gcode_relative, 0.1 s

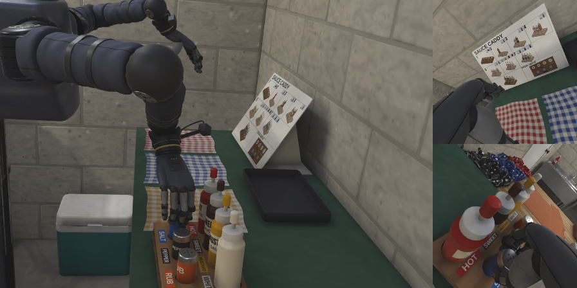R 391 -272 97, 0 0 -100, 31 -95 0, 31, tips 15 23 124, 21 68 125, 4 69 125, -12 62 122, -28 64 109. L 429 376 302, 0 0 -100, -94 -34 0, 96, tips 15 12 123, 21 -106 124, 4 -106 125, -13 -107 122, -28 -104 102. Base. Camera 300 -1231 605, 15 93 -33, 99 -13 9

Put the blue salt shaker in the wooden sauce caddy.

T1 G91 G1 X-0.4 Y-0.3 Z-4.1 A0.0 B0.0 C0.0 S15.8
